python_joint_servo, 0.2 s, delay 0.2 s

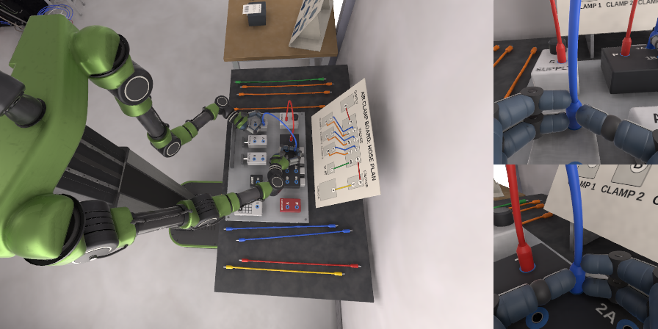R joints -30 29 36 89 -54 -18, 622 231 893, 68 69 -23, 73 -67 13, 4, tips 0 -9 128, 12 13 131, -12 12 132. L joints 52 -13 90 73 -89 -11, 464 371 890, 97 1 -25, -3 -99 -15, 4, tips 0 9 127, 12 -12 131, -12 -12 132. Torso joints 701. Base. Camera 532 -246 2014, -12 33 -94, 99 5 -11
right.servo_j([-0.515, 0.500, 0.632, 1.558, -0.947, -0.308])
right.gripper.move(0.004)
right.move_thumb(0.000, -0.009, 0.128)
right.move_index(0.012, 0.013, 0.131)
right.move_middle(-0.012, 0.012, 0.132)
left.servo_j([0.910, -0.228, 1.574, 1.273, -1.561, -0.186])
left.gripper.move(0.004)
left.move_thumb(0.000, 0.009, 0.127)
left.move_index(0.012, -0.012, 0.131)
left.move_middle(-0.012, -0.012, 0.132)
torso.move(0.701)
base.move(0.000, 0.000, 0.000)

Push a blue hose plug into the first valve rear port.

right.servo_j([-0.515, 0.520, 0.575, 1.577, -0.945, -0.343])
right.gripper.move(0.000)
right.move_thumb(0.000, 0.003, 0.121)
right.move_index(0.012, 0.002, 0.125)
right.move_middle(-0.012, 0.000, 0.124)
left.servo_j([0.908, -0.221, 1.549, 1.269, -1.555, -0.196])
left.gripper.move(0.000)
left.move_thumb(0.000, -0.001, 0.121)
left.move_index(0.012, -0.001, 0.125)
left.move_middle(-0.012, 0.000, 0.125)
torso.move(0.700)
